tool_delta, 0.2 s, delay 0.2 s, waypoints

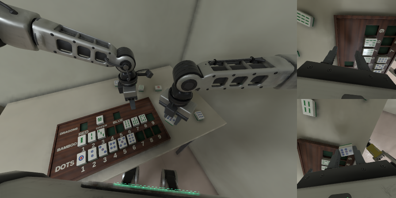R 94 361 200, 0 100 0, 75 0 -66, 39. L -75 369 294, 0 100 0, 17 0 -98, 56. Base. Head 5 50. Camera 440, 0 77 64, 100 0 0

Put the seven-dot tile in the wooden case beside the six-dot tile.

R428463500500499528491 L534415500500500513500 E500499
